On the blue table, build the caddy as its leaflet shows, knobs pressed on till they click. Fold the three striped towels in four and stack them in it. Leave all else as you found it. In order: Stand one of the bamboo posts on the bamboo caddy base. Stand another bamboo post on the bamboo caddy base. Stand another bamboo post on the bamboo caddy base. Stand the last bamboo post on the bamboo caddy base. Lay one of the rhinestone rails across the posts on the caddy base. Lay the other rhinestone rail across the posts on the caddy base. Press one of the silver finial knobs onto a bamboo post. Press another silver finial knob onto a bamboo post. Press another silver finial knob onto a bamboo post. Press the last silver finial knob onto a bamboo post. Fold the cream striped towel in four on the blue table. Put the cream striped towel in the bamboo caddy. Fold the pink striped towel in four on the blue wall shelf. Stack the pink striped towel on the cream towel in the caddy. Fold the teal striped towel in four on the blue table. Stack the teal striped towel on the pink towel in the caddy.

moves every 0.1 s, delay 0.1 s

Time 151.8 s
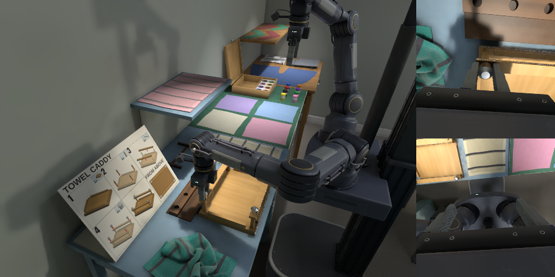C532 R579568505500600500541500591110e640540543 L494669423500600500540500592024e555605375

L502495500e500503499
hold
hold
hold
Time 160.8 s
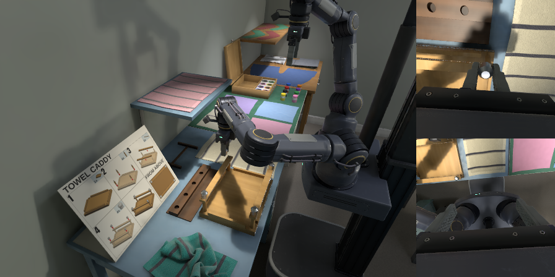C532 R579568505500600500541500591110e640541543 L517664484500600500540500592024e535603408

L512503500
L507501500
hold
hold
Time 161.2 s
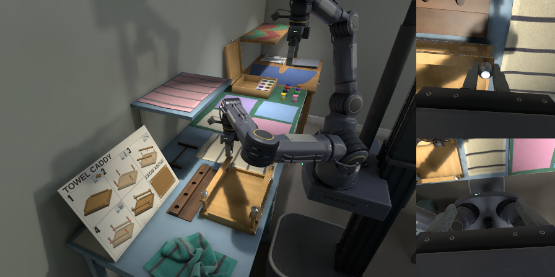C532 R579568505500600500541500591110e640541543 L521665484500600500540500592024e536603407

hold
L501500500
L501501500
L501503500
L501503500
L501503500
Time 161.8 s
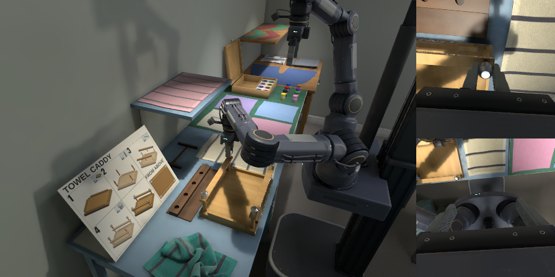C532 R579568505500600500541500591110e640541543 L521666484500600500540500592024e536603407

L501504500
L501504500
L501504500
L501503500
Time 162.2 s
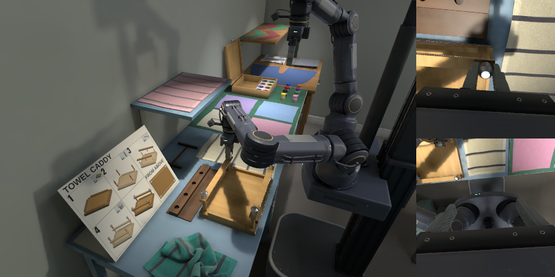C532 R579568505500600500541500591110e640541543 L521668484500600500540500592024e536604407

hold
L501500501
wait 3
L501501500
L501503500
L501505500
L501507500e498508501
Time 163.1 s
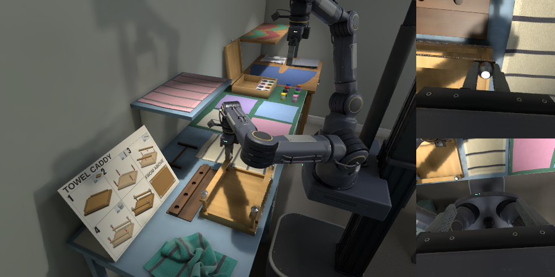C532 R579568505500600500541500591110e640541543 L521669484500600500540500592024e535605408

L501509500
L501511499
L501512498
L501512498
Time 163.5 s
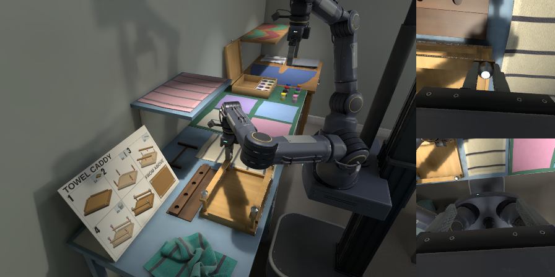C532 R579568505500600500541500591110e640540543 L521669484500600500540500592024e535606408

L501513498
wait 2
L501511499
L501510499
L501507498
L501504498
L501501499
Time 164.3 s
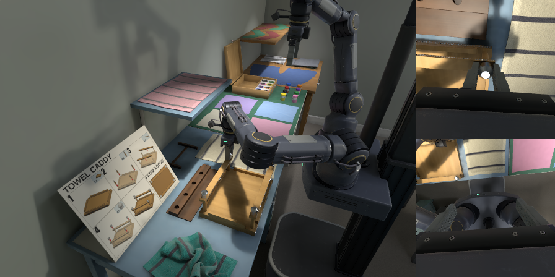C532 R579568505500600500541500591110e640540543 L521669484500600500540500592024e535605408

L501499500
L501497500
L501496500
hold
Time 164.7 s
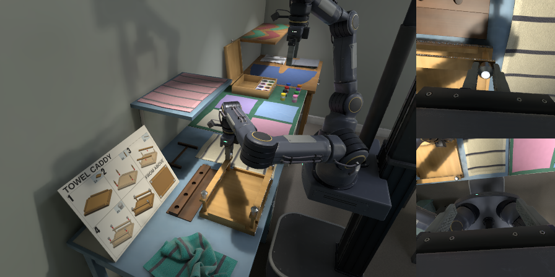C532 R579568505500600500541500591110e640540543 L521669484500600500540500592024e535605408

hold
L501499500
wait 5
L501500500
hold
hold
hold
L501500500
L501501500
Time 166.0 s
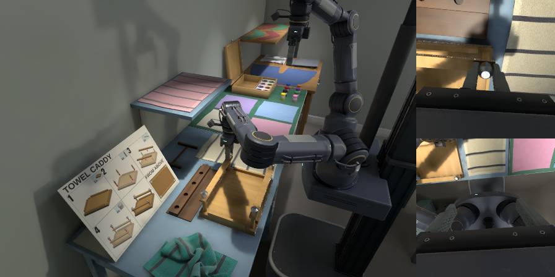C532 R579568505500600500541500591110e640540543 L521669484500600500540500592024e535605407

L501503500
L501504500
L501503500
L501504500
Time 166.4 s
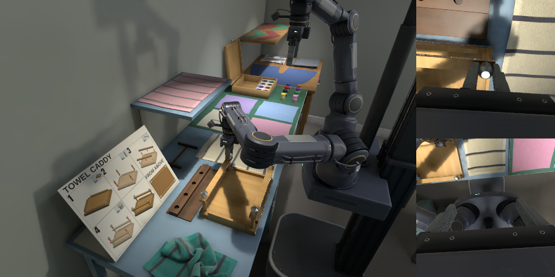C532 R579568505500600500541500591110e640540543 L521669484500600500540500592024e535605407

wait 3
L501502499500500500510
L501501499500500500504
L501501500500500500515
hold
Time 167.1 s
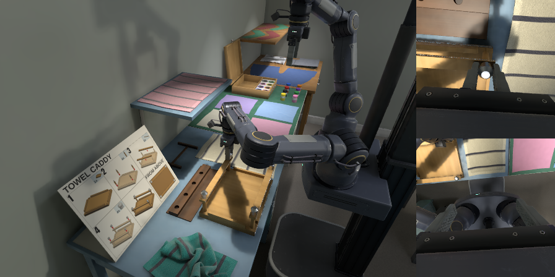C532 R579568505500600500541500591110e640540543 L521669484500600500540500592026e535605407

L501500500
hold
L501499500500500500505
L501499500e499504501
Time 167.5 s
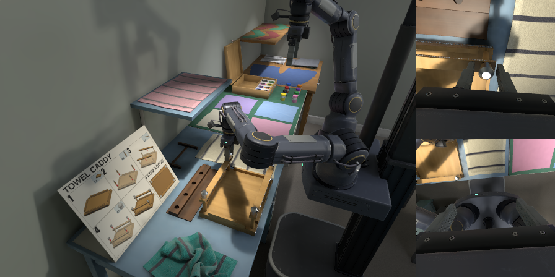C532 R579568505500600500541500591110e640540543 L521670484500600500540500592044e535605407

L501497500
L501490500
L501483500
L501481500
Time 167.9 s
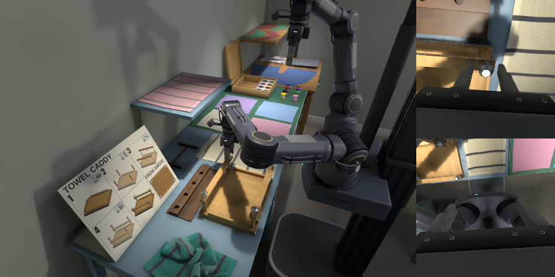C532 R579568505500600500541500591110e640540543 L521667484500600500540500592044e535605407

L501482500
L501489500
L501496500
hold
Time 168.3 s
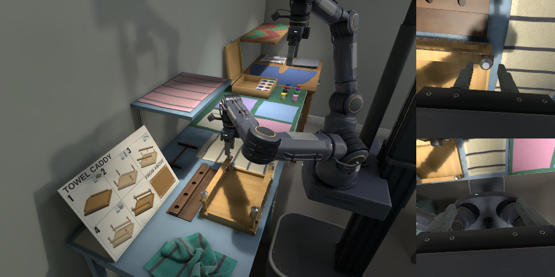C532 R579568505500600500541500591110e640540543 L521661484500600500540500592044e536601407

hold
R501504499 L500499502500500501500e499503501
R500511498500500500491 L499500504e498504503
R499519497500500499500 L497500508501500502500e498502505
R498527496499500499482 L496500511501500503500e497503507
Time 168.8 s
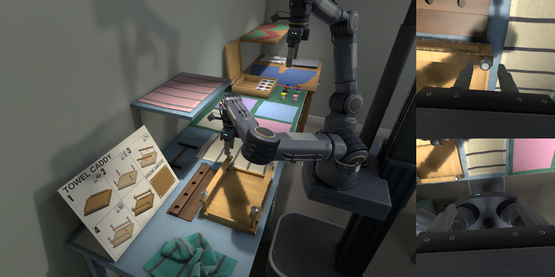C532 R579570504500600500541500591110e640540544 L520661484499600500540500592044e536601408

R497535495499500499500 L495500513502500504500e497502509
R496541494499499499485 L494500515502500505500e497501510
R495545493499499498500 L492500515502500505500
R495547493499500498492 L491500517502500505500
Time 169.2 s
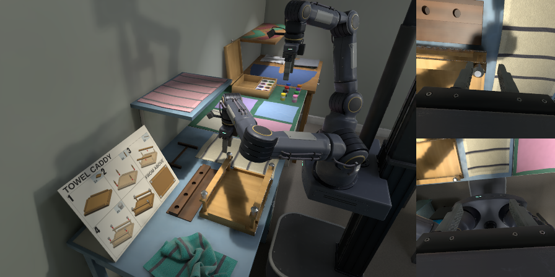C532 R577585502502600499540500591082e640540545 L518662490494600502540500592044e535602412

R495547493499500498500 L491500517502500505500
R496545493499500499493 L492500516503500505500
R496544492499500499500 L492501515503500505500
R496541492499500499494 L492501514502500506500
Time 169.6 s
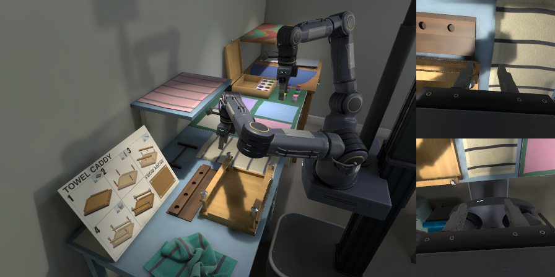C532 R574605499506600498540500592067e636541545 L513662497487599505540500592044e534602416

R495541493499500498500 L491502514503500506500e498504508
R495540493499500498493 L491504513503500506500e498506506
R495541491499500498500 L490506514503500507500e498506507
R496541491499500499495 L490506514503500507500e498505508
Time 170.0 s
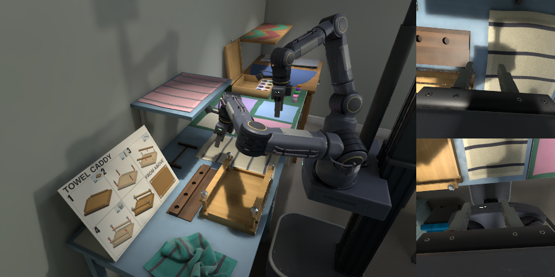C532 R572623496509600497540499592054e627544543 L509663502479597509540500592044e533603420

R496542491499500499500 L490508514503500507500e498506507
R495542491499500498495 L490509514503500508500e498506507
R496542491499500498500 L490510514503500508500e497510509
R496540492499500499496 L490510513503500507500e498508506
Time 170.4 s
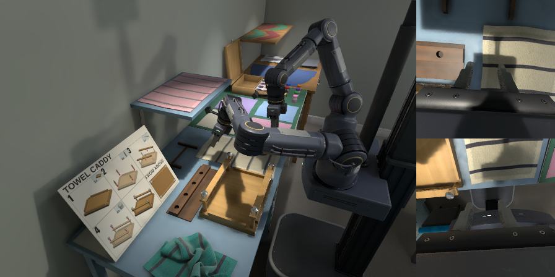C532 R570642492512599496540499592044e616548540 L504667508469594513540501592044e532605424

R497539493499500499500 L490511511503500506500e498509508
R497537494499500499500 L490511510503500505500
R497534495499500499500 L490511509502500504500
R498533495 L490512507501500504500
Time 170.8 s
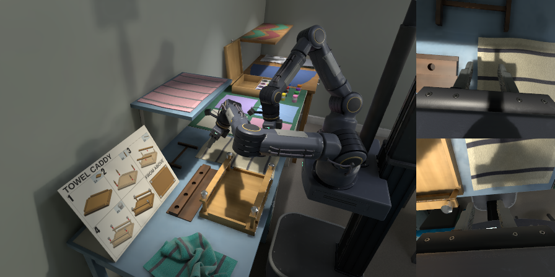C532 R567658489514599494540499592040e605555536 L499672513461590517540500592044e531609427

R499532497499500500500 L489513507501500503500
R499532497499500500497 L489515506501500502496
R499532498 L489517506501500502500
R499531498500500500500 L489518506501500502495
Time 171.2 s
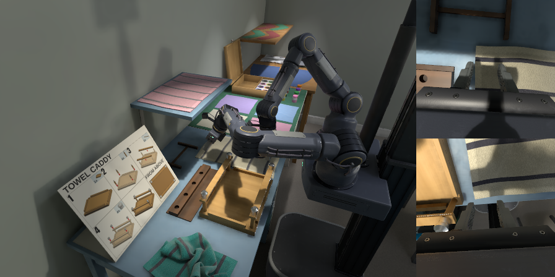C532 R567673487515599493540500592040e596561533 L494678516457588518540501592044e530613430

R500528498 L491518505501500502500e499516506
R500523498500500500500 L492515505501500502500
R500517499 L494511503
R500510499 L497506502
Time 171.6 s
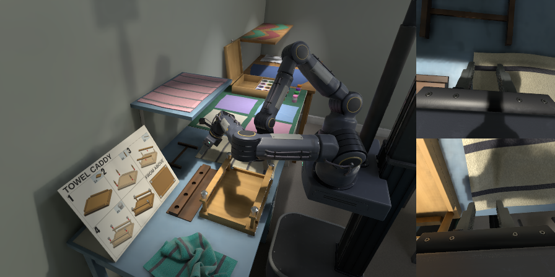C532 R566685486516599493540500592037e590568529 L490686519455587519540500592039e530619432

L499502501
hold
hold
hold
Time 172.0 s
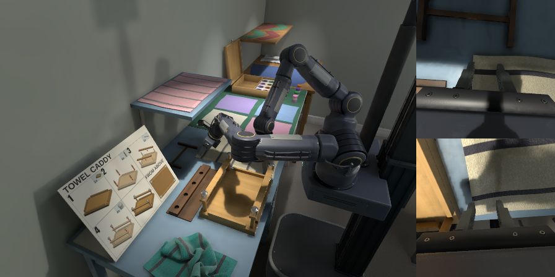C532 R566688486516599493540500592037e589570529 L488688519454587520540500592039e530620433

hold
hold
R502499501
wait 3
R500503500 L501503501
R500507500 L502506501
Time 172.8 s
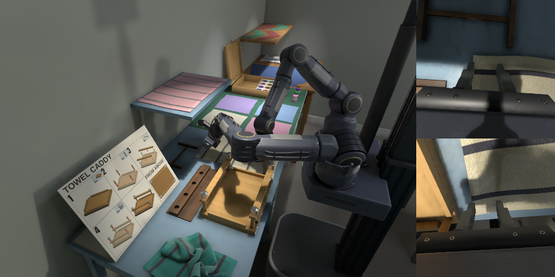C532 R566688486516599493540500592037e589570529 L488688519454587520540500592039e530620433

R500509500 L502508501
R500510500 L502508501
R501509500e494509502 L501508501
R501507500e495508503 L501506501
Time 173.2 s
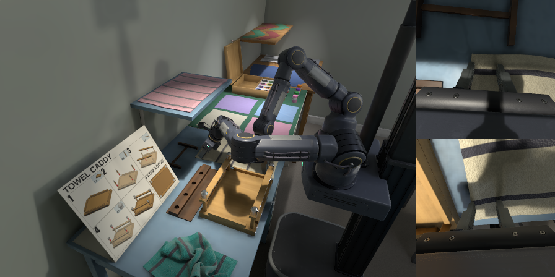C532 R565692486516599493540500592037e587572528 L489692520454587520540500592039e530621434

R501504500e496505501 L501504500500500501497
R501504500e497504500 L501505500
Re498504500
R501504500 L501505500500500499496
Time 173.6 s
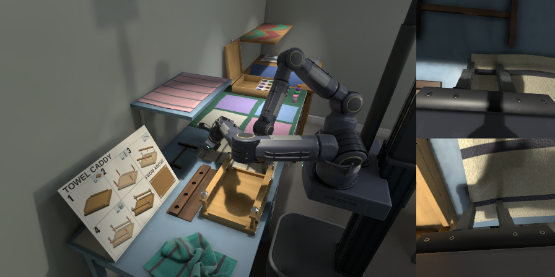C532 R565693486515599494540500592037e586574528 L489692520453586520540500592039e530622434

L501505500500500499509
hold
hold
hold
hold
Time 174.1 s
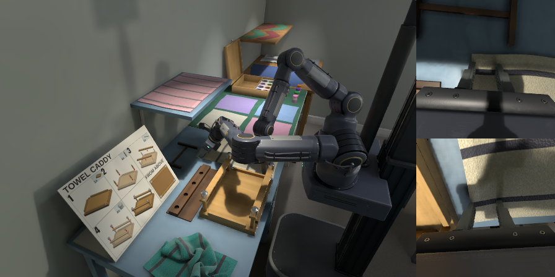C532 R565693486515599493540500592037e586574528 L489692520453586521540500592036e530622434

hold
hold
R501503500499500500496 L501504499499500499495
R501502500499500500490 L501503499499500499490
R502502501 L501502500
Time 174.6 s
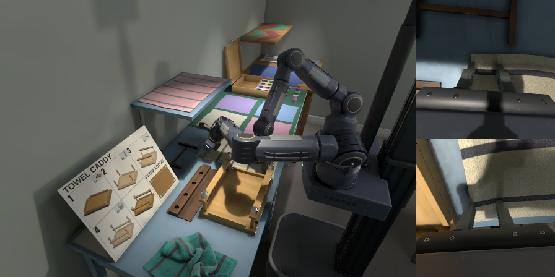C532 R565693486515599493540500592037e586574529 L489692520454586520540500592038e530622434

R502502502500500500490 L502502501500500500490
R502502503500500500491 L502502502500500500494
R503502503500500499491 L502502502500500500490
R503502504 L502503503
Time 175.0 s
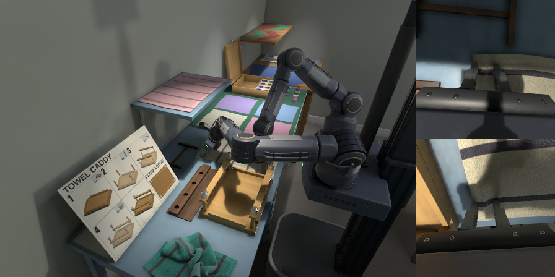C532 R566693486515599493540501592027e586574529 L489692520454586520540500592028e530622434

R503502504500500500490 L503503503499500500490
R503502503 L503502503
R503502503500500500496 L502503502500500499492
R504502504 L502503503
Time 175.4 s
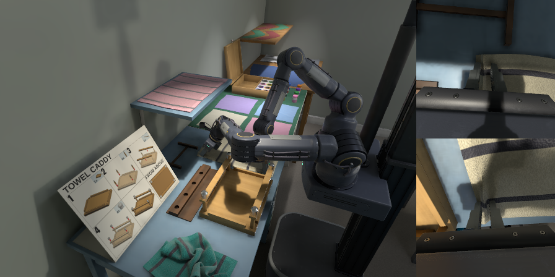C532 R566693487515599493540501592010e586574530 L489692521453586520540501592012e530622435

R504502504501500499497 L502502502500500500497
R503502504 L503502503
R503502504500500500500 L503503503
R503502504 L503503504
